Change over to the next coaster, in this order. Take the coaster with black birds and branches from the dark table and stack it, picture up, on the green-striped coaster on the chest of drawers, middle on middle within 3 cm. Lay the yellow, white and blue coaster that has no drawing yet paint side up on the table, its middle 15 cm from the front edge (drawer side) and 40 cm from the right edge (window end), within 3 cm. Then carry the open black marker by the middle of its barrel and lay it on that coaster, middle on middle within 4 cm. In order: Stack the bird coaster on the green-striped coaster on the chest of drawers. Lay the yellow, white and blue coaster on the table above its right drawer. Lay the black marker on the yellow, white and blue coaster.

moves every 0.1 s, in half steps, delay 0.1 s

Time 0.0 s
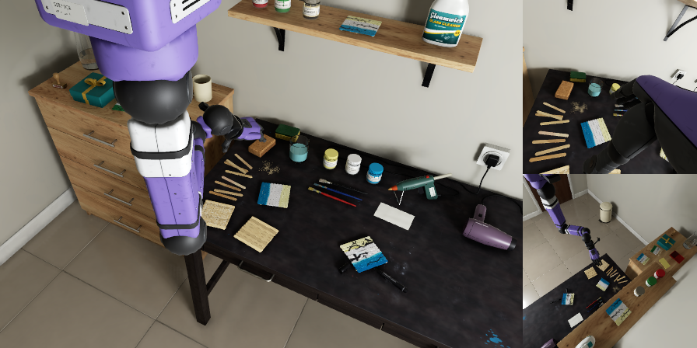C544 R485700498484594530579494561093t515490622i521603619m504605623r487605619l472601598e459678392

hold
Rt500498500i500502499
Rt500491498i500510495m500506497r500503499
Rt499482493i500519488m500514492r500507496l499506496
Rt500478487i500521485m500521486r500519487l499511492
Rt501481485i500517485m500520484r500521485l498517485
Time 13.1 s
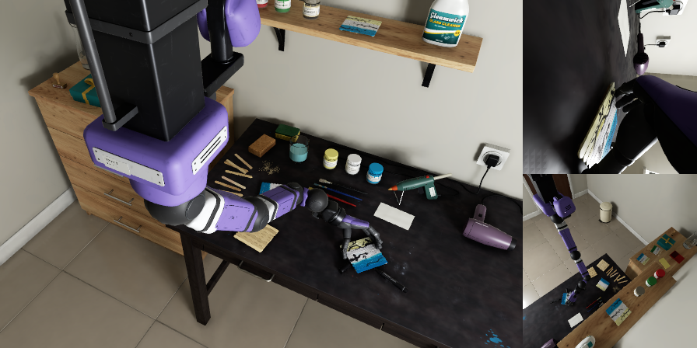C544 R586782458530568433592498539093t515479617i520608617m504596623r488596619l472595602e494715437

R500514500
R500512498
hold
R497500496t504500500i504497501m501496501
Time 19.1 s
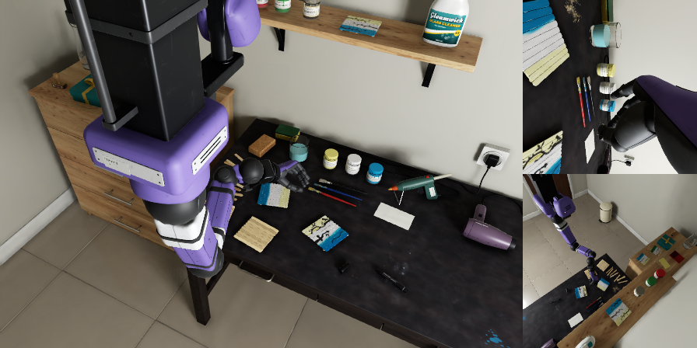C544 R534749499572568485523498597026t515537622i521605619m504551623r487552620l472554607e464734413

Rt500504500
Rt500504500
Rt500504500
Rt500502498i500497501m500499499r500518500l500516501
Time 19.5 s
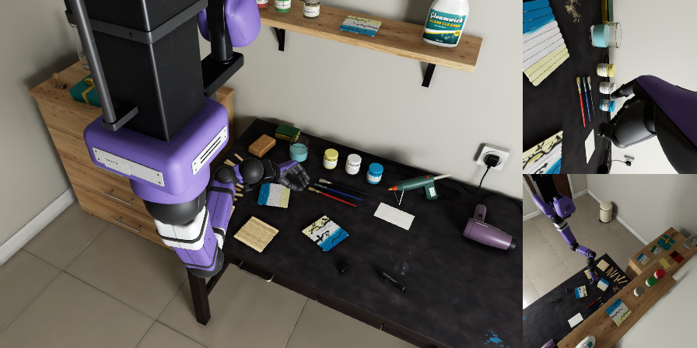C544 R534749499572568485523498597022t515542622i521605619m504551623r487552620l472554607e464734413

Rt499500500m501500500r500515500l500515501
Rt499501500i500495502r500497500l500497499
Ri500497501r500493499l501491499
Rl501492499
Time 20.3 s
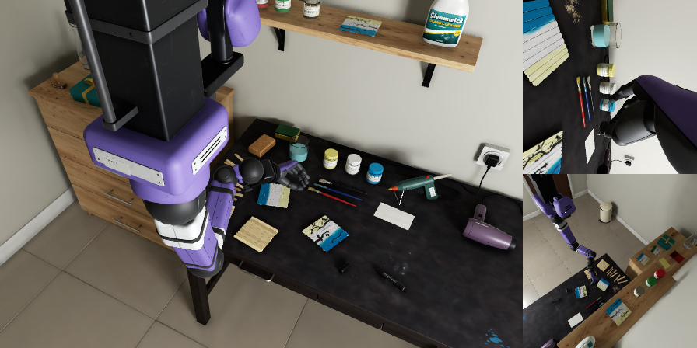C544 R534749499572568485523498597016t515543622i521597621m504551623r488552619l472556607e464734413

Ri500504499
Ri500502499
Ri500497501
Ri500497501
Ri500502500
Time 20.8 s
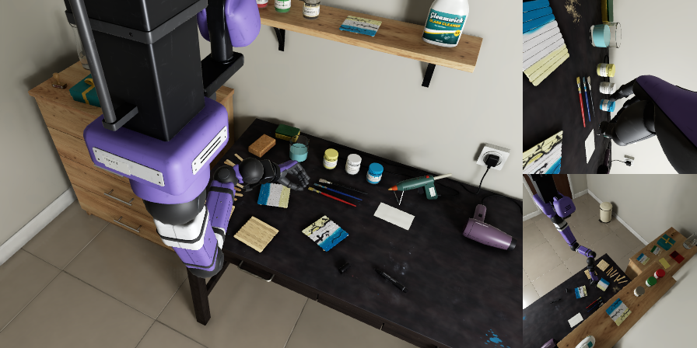C544 R534749499572568485523498597017t515543622i521598621m504551623r488551619l472554607e464734413

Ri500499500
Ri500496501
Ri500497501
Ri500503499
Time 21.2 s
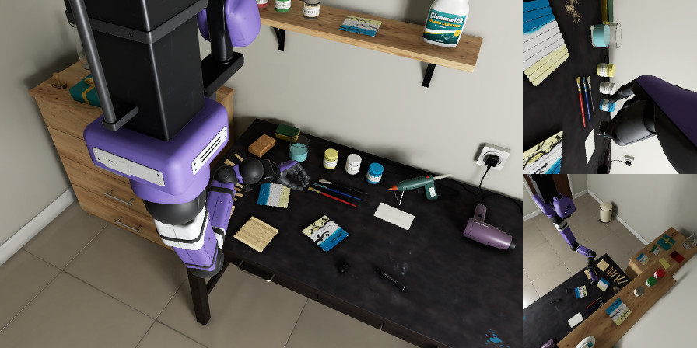C544 R534749499572568485523498597015t515543622i521595622m504551623r488551619l472554607e464734413

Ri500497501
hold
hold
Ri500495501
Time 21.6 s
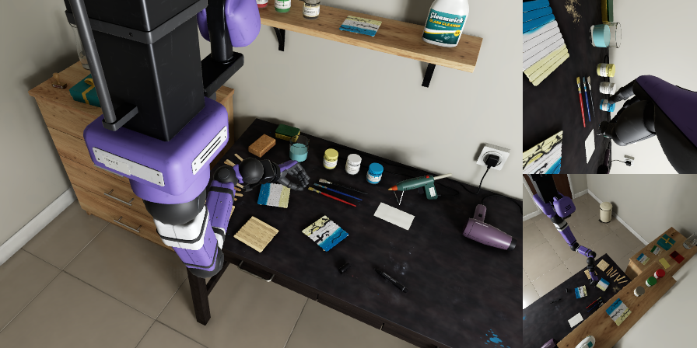C544 R534749499572568485523498597014t515543622i521593622m504551623r488551619l472554607e464734413

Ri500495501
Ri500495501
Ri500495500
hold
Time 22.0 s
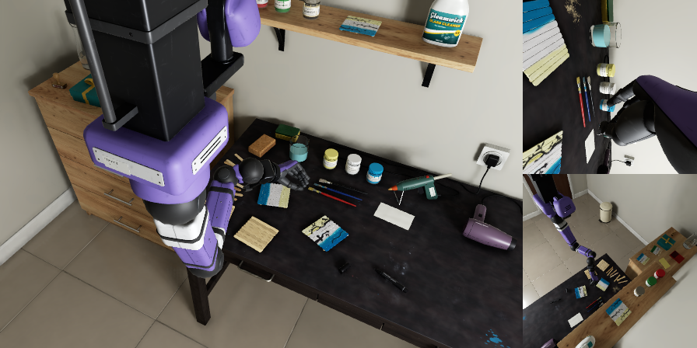C544 R534749499572568485523498597011t515543622i521587623m504551623r488551619l472554607e464734413

R502502498500502500500t500485500i500481500m500515500r500515500l500513501
R509510493500508500500t500478500i500491500m500525501r500521501l500523500
R520518487498516498500t500470500i500502500m501528500r500532500l499525499
R531528479498524498500t500470499i500518499m501525499r500524501l499526496
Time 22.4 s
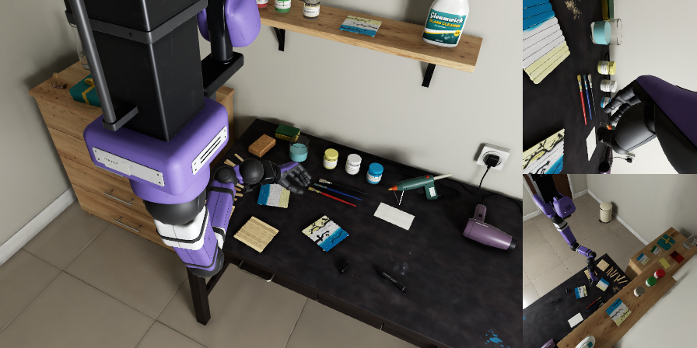C544 R535750497571568482526498597028t515529623i521574623m503569624r488567620l472569608e464734413

R539536474498532498500t500473500i500524497m500525499r500527500l498525493
R542542469498536498500t500475498i500522495m500526498r500526498l500525489
R544542469498536498500t500475495i500525489m500527493r500524494l500521488
R544540469498536500500t498476493i500521489m500523491r500521491l501518487
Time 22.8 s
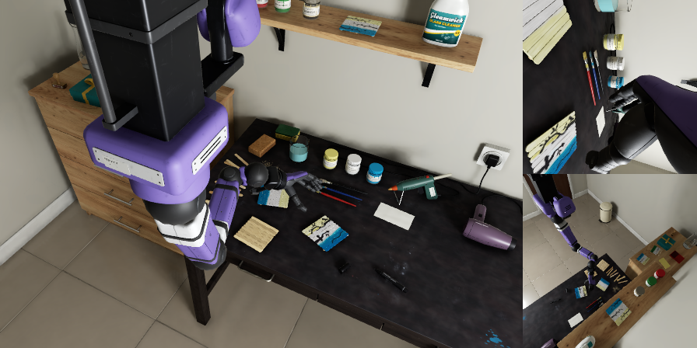C544 R543758491566566466547499588090t515495622i521600620m504600623r488601620l471600599e465732418

R540538472498532500500t498483494
R531530479498526498500m500508495r500510495
R522522483498518498500t500497498m500503498r500505497
Rt501499499l500501499
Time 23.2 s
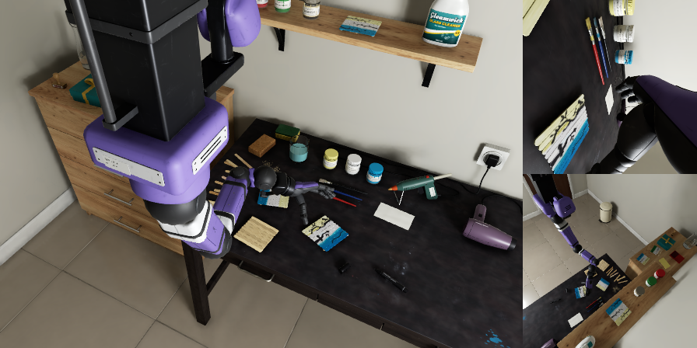C544 R550765486558566451564500577093t513475616i521618610m504619614r488619611l471614589e469729425

hold
R500500500500500500500
hold
R502506498500502500500
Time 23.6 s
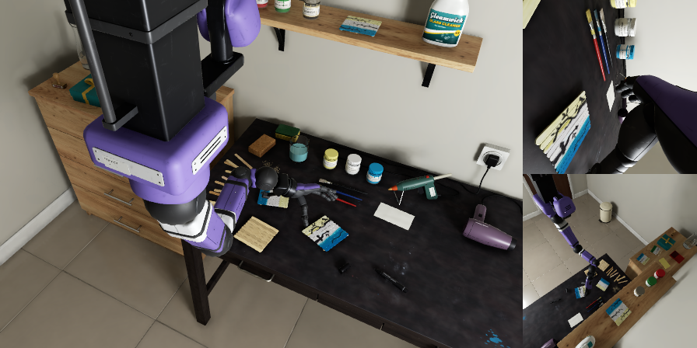C544 R551766485557565450566500575093t515475615i521618610m504620614r488620610l471615588e469728426

R507518491502506502500
R514534484505512503500
R519544479507516503500
R519550479507516503500
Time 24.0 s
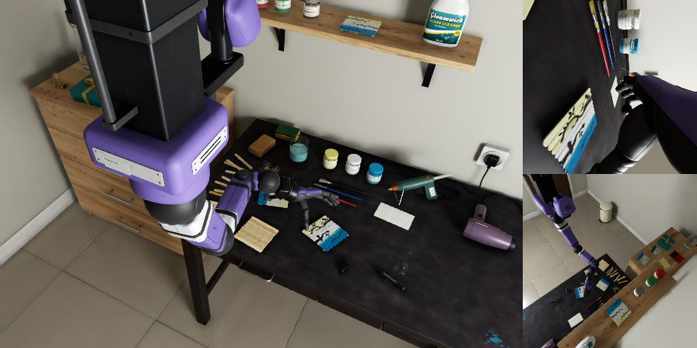C544 R553770482553567448570499571093t515475615i521618610m504620614r488620610l471615588e470728427

R514544484505512503500
R509536491502508502500
R504532497
R500528498
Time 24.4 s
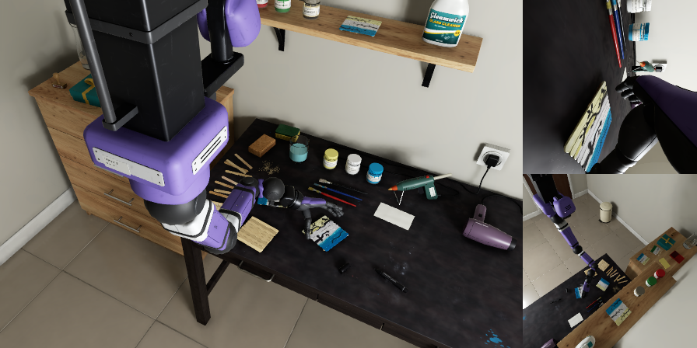C544 R555779480548569446576499565093t515475615i521618610m504620614r488620610l471615588e472727428

R500516498
R500506500
hold
hold
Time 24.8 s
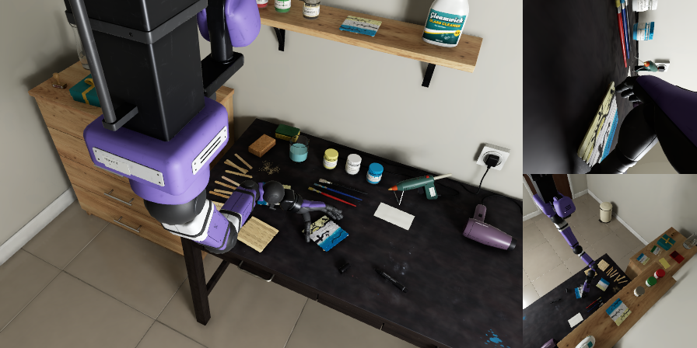C544 R555782480548569446576499565093t515475615i521618610m504620614r488620610l471615588e472727428

Rt500505502i500493505m500495504r500495503l500495504
hold
Ri500493504m500495503r500496503l500496504
Rt500503500i500492504m500494503r500497503l500495504
Rt500502500i500493504m500494503r500497502l500495504
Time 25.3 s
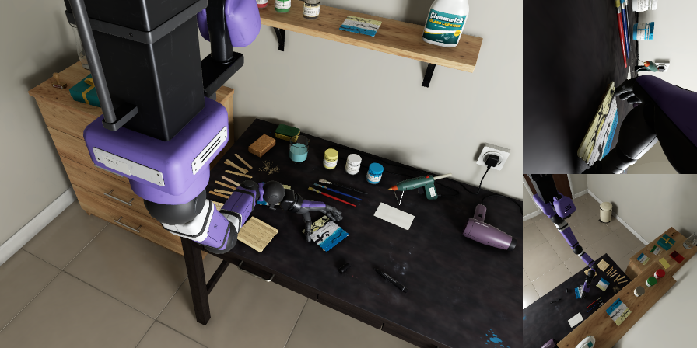C544 R555782480548569446576499565093t515479617i521612615m504615617r488616613l471610592e472727428

Rt500502501m500495503r500495503
Rt500497499i500501499m500496503r500494503l500495503
Rm500496503l500496503
Rm500495502r500496502l501496503
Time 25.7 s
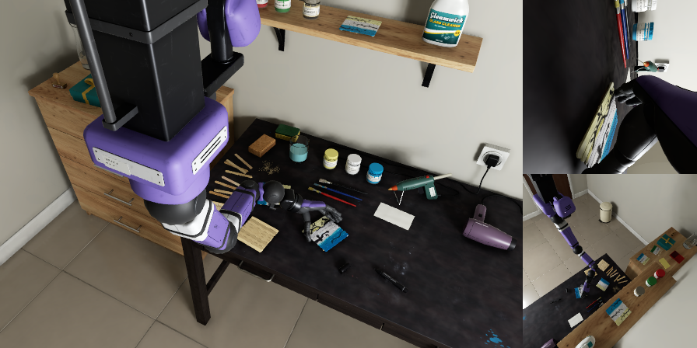C544 R555782480548569446576498565093t514479617i521609617m504609621r488611616l471605596e472727428

Rm500494501r500497502
Rm500494500l500497502
Rm500494500r500497502
Rm500494500r500496501l500497502
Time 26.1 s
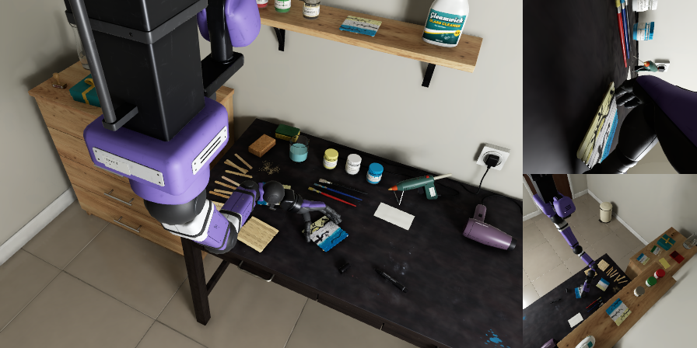C544 R555782479548569446576499565093t515477616i521610616m504603623r488607619l472601599e472727428

Rm500494500r500495500l500497502
Rm500494500r500496500l500496502
Rm500494500r500496500l500496502
Rm500494500r500495500l500496502
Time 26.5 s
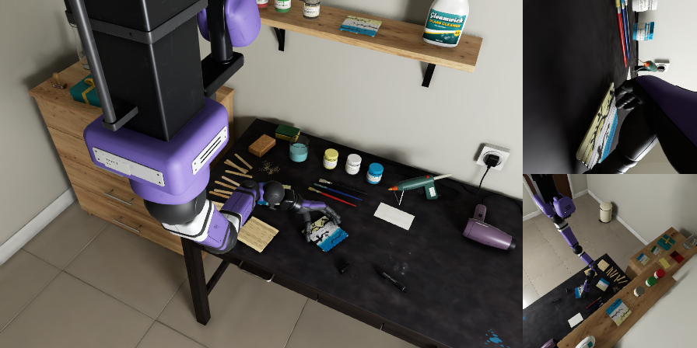C544 R555782480548569446576499565093t515477615i521610615m504596623r488602619l472597601e472727428

Rt500503501i500499500m500499500r500497500l500501500
Rt500505502i500498501m500499501
hold
Rt500502501m500496500
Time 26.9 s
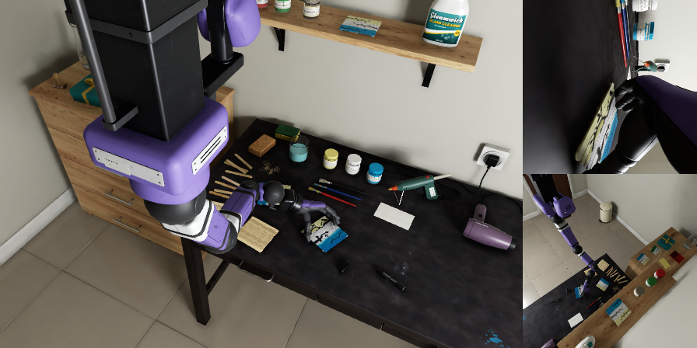C544 R555782479548569446576499565093t515479616i521609616m504596623r488597620l471595602e472727428

Rt500502501i500499501m501494500r500499500
hold
Rt500501500m500495500
R500504500
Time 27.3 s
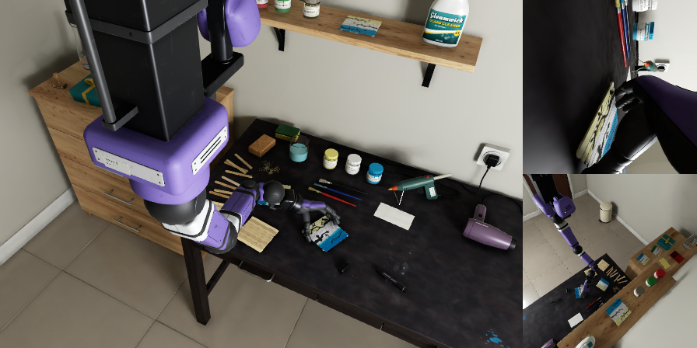C544 R555782480548569446576499565093t515480618i521609616m504597623r488597620l471596601e472727428

R500508500
R500512500
R500512498
hold
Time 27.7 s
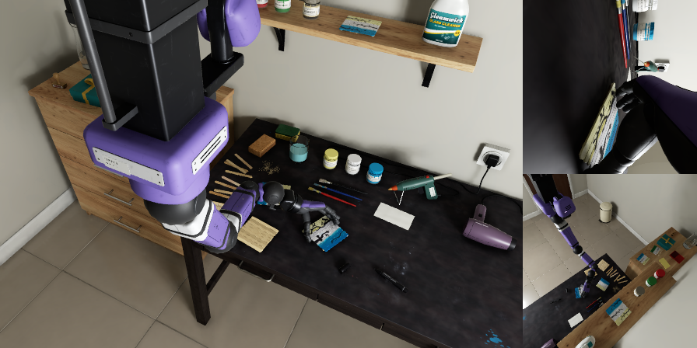C544 R555783480548569446576498565093t513480617i519609616m502597623r488597620l471596601e472727428

R499506496
R499498496
R499488496
R500478498498496502500
R500464500500492500500
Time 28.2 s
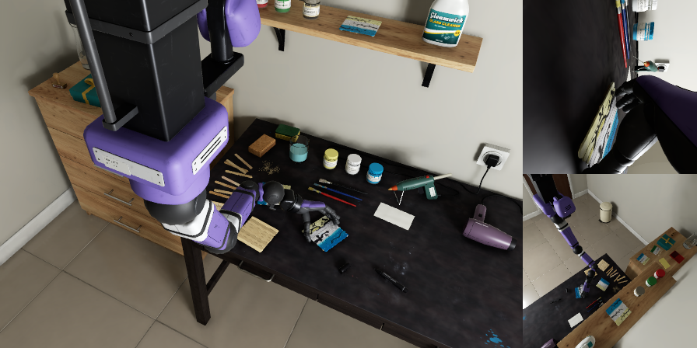C544 R555782479548569446576499565093t515480617i521609616m503597622r488597620l471596601e472727428

R500446500500486500500
R492432503498480500500
R476428516498472502500
R456436533500464500500
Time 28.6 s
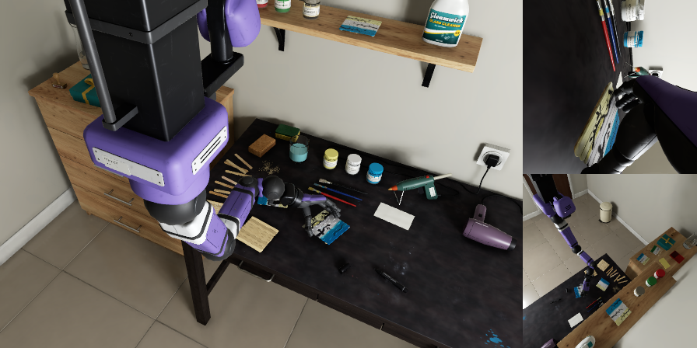C544 R555772480552569450569499572093t515480617i521609617m503597623r488597620l471596601e471730423

R438452544500462500500
R431464551500462498500
R429468555500462498500
R429470553500460498500
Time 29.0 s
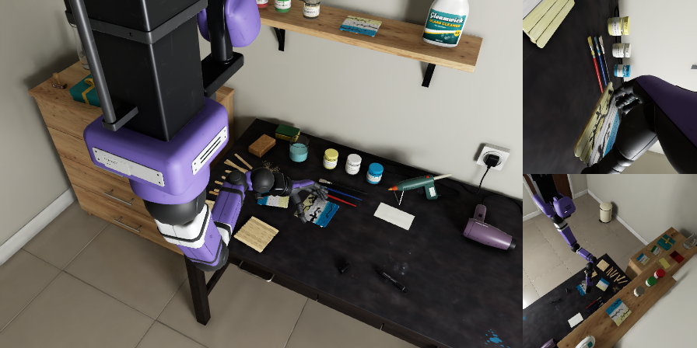C544 R544761488563569465549499587093t515480617i521609617m503597623r488597620l471596601e466732417

R429472551500460500500
R429472551502462500500
R431472553502462500500
R431472553500462500500
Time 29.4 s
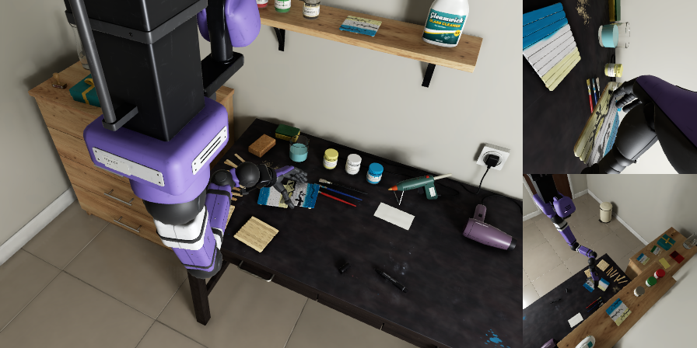C544 R530755500571568484523499597093t515480617i521609617m503597623r488597620l471596601e463734412

R433470552500460500500
R431468553502460500500
R431470551502462500500
R431472553500462498500
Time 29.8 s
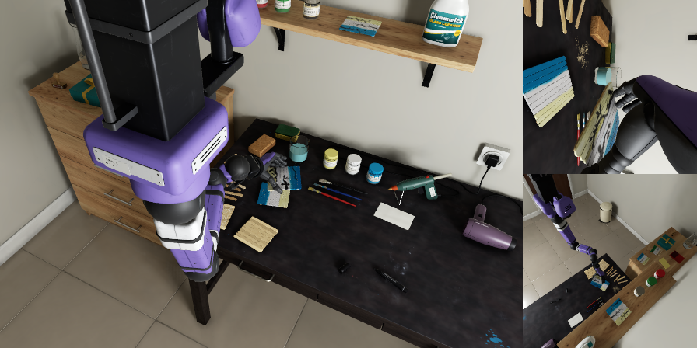C544 R516748511573568505495499600093t515480617i521609617m503597623r488597620l471596601e461734411

R431470555500460498500
R433470552502460500500
R435470550502462500500
R435470552500462500500
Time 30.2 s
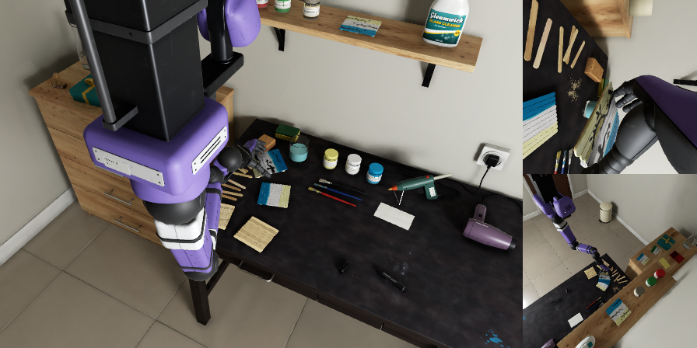C544 R501742523570567525468499595093t515480617i521609617m503597623r488597620l471596601e461734411

R433470554500460500500
R433470554502460502500
R435472552502460502500
R433470554502460500500
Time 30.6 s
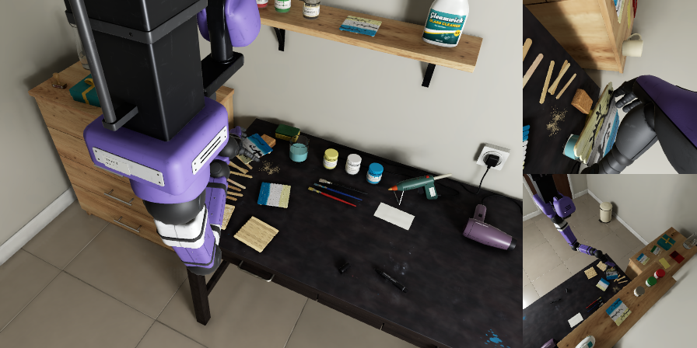C544 R487736534561566543444499583093t515480617i521609617m503597623r488597620l471596601e463733416

R435470554500460500500
R435470554500462502500
R436470556500462502500t498501500i501498501m501495501
R434470556500460502500
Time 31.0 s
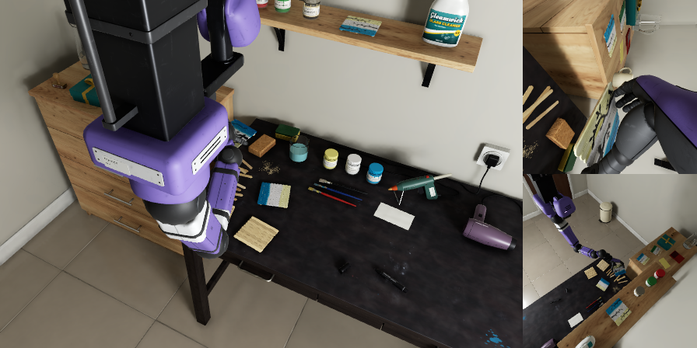C544 R473730546548566558423500564093t515480617i521609617m503597623r488597620l471596601e467728427

R434470556500460500500
R438470556500460500500
R441474551500464502500
R452476544500470502500
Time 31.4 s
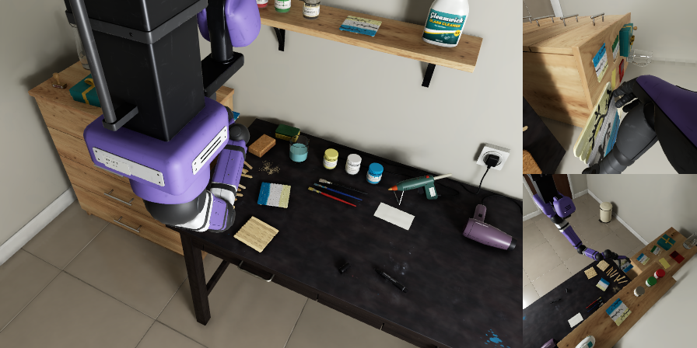C544 R459724557531565569409501541093t514481617i522608617m504597623r488597620l471596601e471718442

R464484532500478502500
R477488520500484500500t500501500i499499500m500494500
R489494510
hold
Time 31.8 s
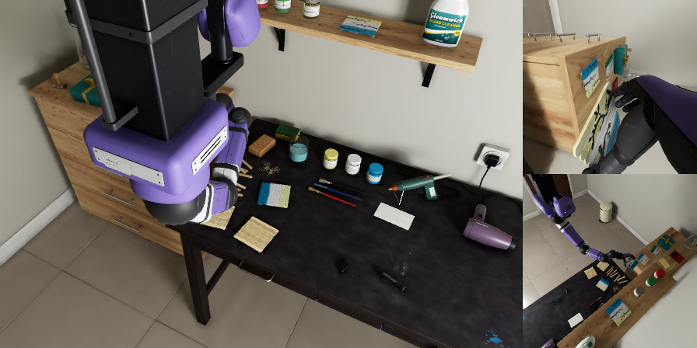C544 R451720564519565574403500525093t514481617i522608617m504597623r488597620l471596601e472710452

hold
R500500500
B500501500
B500506500
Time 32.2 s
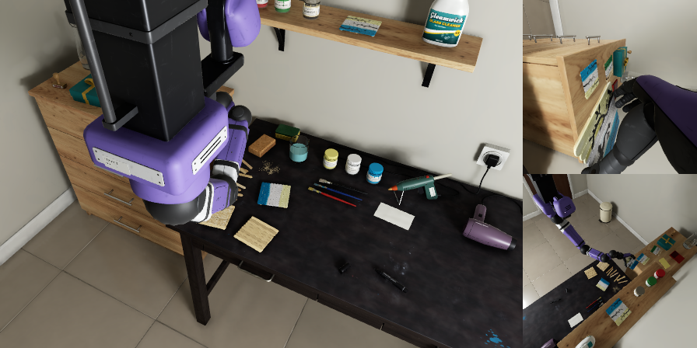C544 R450720565518565574403500524093t515480617i521608617m504597623r488597620l471596601e472709453

B500516500
B500527500
B501537500
B501546500
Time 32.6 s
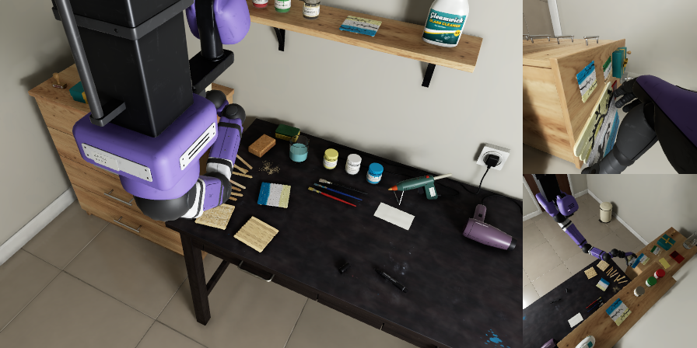C544 R444720568518565574403500524093t515480617i521608617m504597623r488597620l471596601e467709455

B501554500
B501561500
B501566499
B501570499
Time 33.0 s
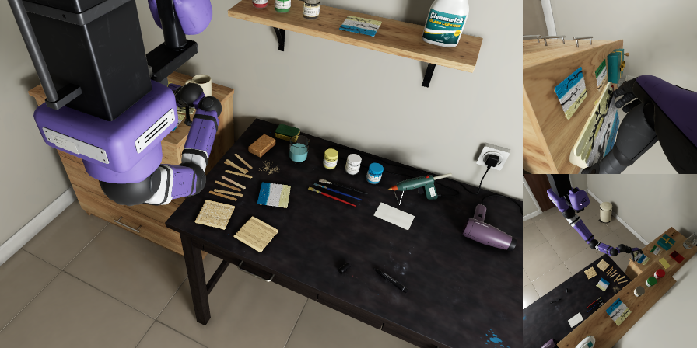C544 R424720578518565574403500524093t515480617i521608617m504597623r488597620l471596601e449709465

B501572500
B501573500
B501572500
B501569500
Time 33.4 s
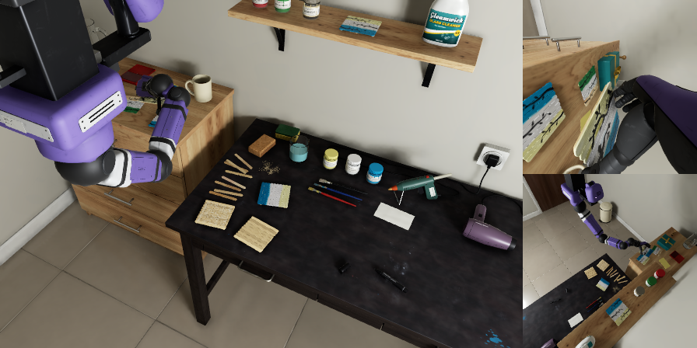C544 R397720592518565574403500524093t515480617i521608617m504597623r488597620l471596601e423709478

B501565500
B501559500
B500552499
B500544500
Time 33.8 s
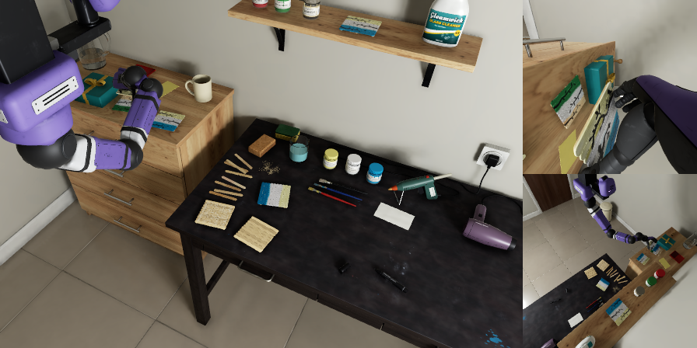C544 R374720604518565574403500524093t515480617i521608617m504597623r488597620l471596601e398709490

B501535500
B501525500
B500515500
hold
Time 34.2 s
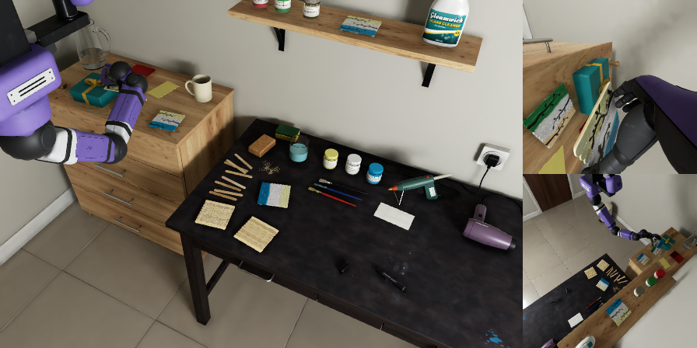C544 R362720610519565574403500524093t515480617i521608617m504597623r488597620l471596601e385709497

hold
hold
hold
Rt499500500i501499500m500495500
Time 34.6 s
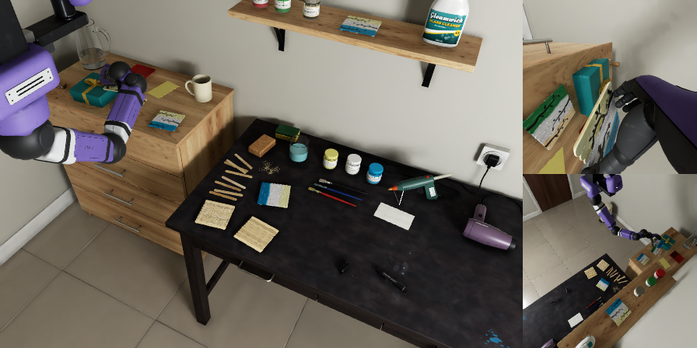C544 R362720610518565574403500524093t515480617i521608617m504597623r488597620l471596601e384709498

hold
hold
hold
R499518506498500500500
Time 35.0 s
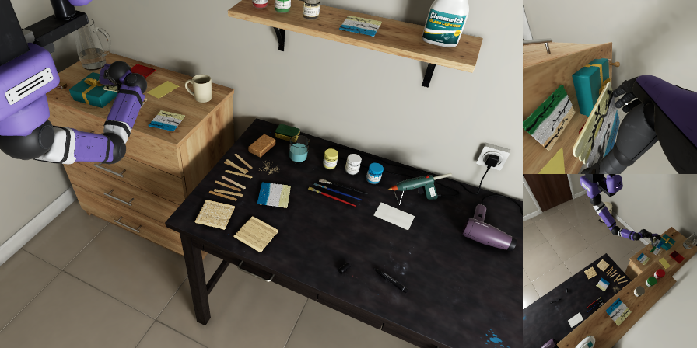C544 R362720610518565574403500524093t515480617i522607616m504597623r488597620l471596601e384709498

R498538514494500501500
R496560525492500503500
R495572531490500503500
R495578531490500501500
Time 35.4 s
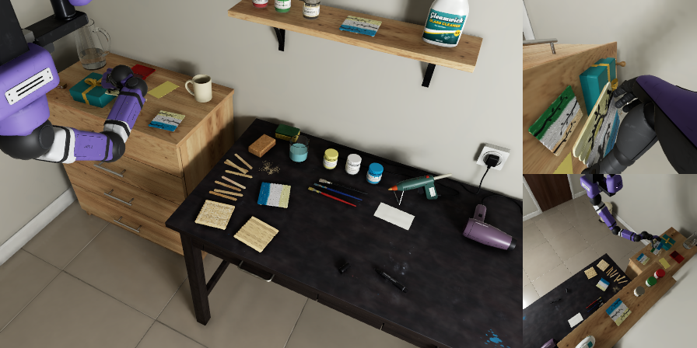C544 R361729613517568571403500524093t515480617i522607616m504597623r488597620l471596601e383709499

R496574527490498501500
R497560521
R498546512496500501500
R497536505
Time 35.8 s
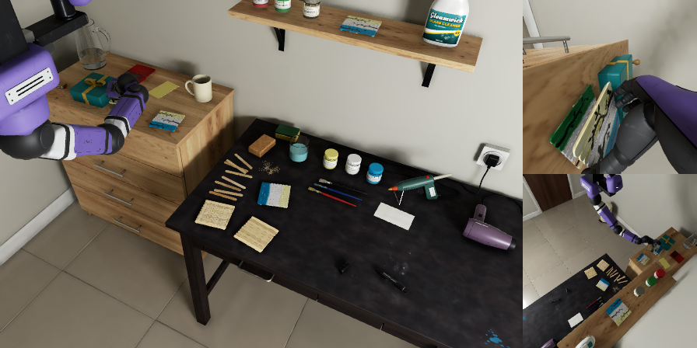C544 R360743619516572567403500523093t515480617i522607616m504597623r488597620l471596601e382704502

R498530502
R502528502
R502528500
R500518500
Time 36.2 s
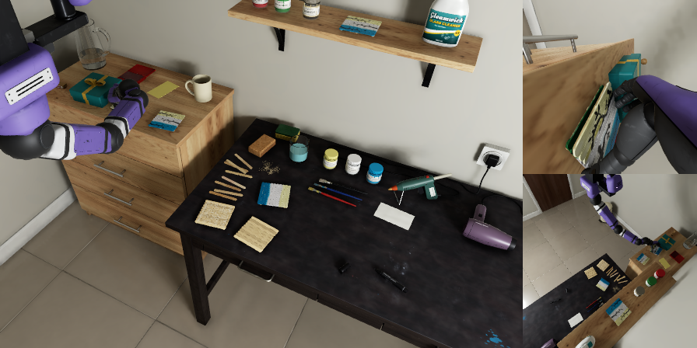C544 R360750619516573566403500523093t515480617i522607616m504597623r488597620l471596601e382704503

hold
hold
hold
Rt498501500m500496500
Rt500501500m500499500
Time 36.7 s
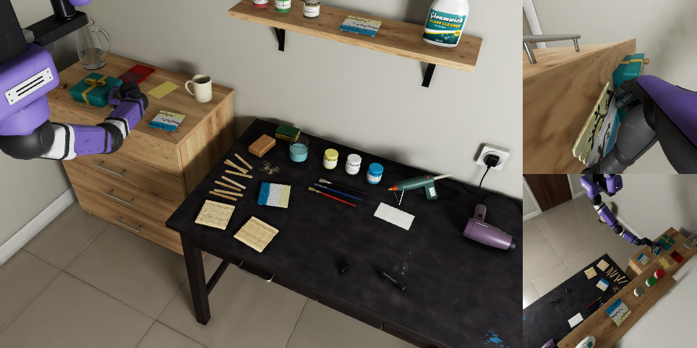C544 R360751619516573566403500524093t515480617i522607616m504597623r488597620l471596601e381704503

Rt500499500i500501500m500501500r500501500
Rt499497499i500502498m500502500r500503500l500502499
Rt499495498i500504497m500503500r500504500l500503498
Rt500494498i500508495m500512498r500512498l500509494
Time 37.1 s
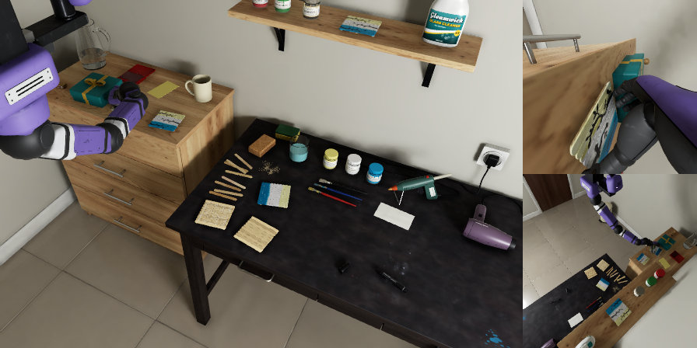C544 R360751619516573566403500524093t514478616i522609616m504598623r488598620l471597601e381704503

Rt501494494i500508495m500517493r500516493l500517487
Rt501497498
Rt500501500m500511493
Ri499501499m500506496r500507496
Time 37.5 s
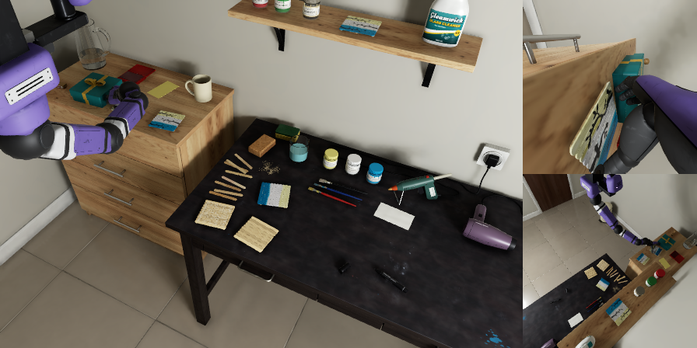C544 R360751619516573566403500524093t511475615i522617610m504615617r488614614l471613589e381704503

R500496500t502499500
R499478496m500502499
R501456492
R508436485500502500500
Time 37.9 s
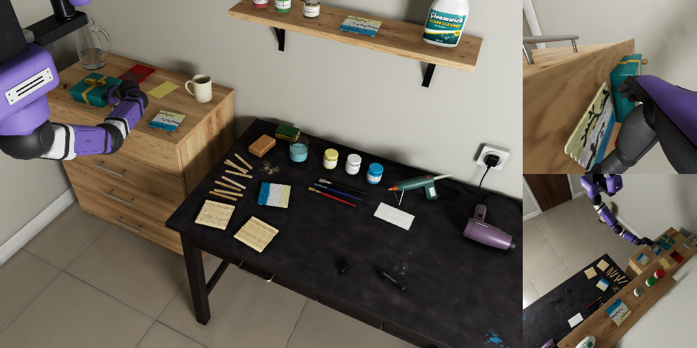C544 R360748618516573566403500523093t515475615i521618610m504619614r488620611l471615588e381704503

R520428475500506500500
R546444459500514500500
R571470447500522498500
R588490440502528498500
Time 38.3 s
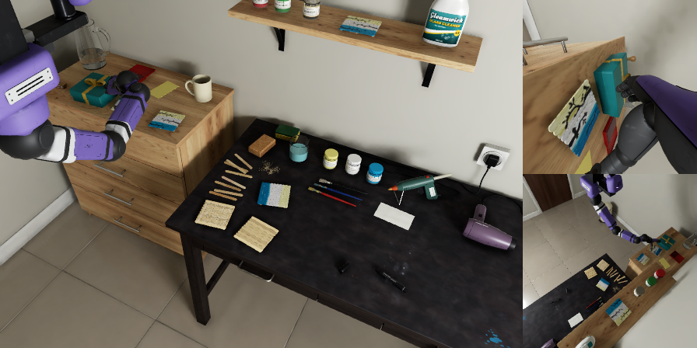C544 R366736612521573565405501530093t515475615i521618610m504620614r488620611l471615588e383708499

R590494442502528498500
R590498442502528498500
R592496442501528496500
R590498440501528496500
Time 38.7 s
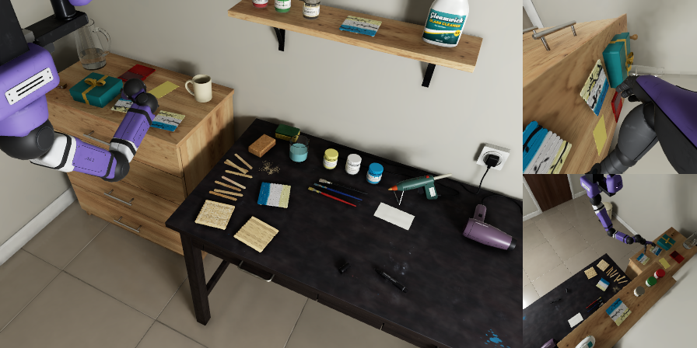C544 R386735600535571561412501548093t515475615i521618610m504620614r488620611l471615588e387718487

R590498442502528498500
R591498444502528498500
R590498442501528496500
R590496442501526496500
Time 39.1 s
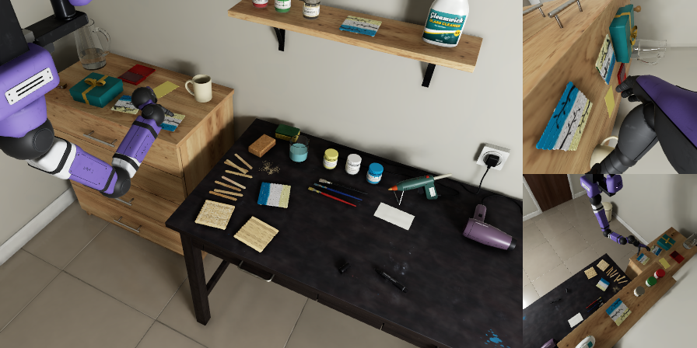C544 R405734587547570554424502564093t515475615i521618610m504620614r488620611l471615588e389724476

R590498442501528496500
R593496444502528498500
R590498442502528498500
R592496442501528496500
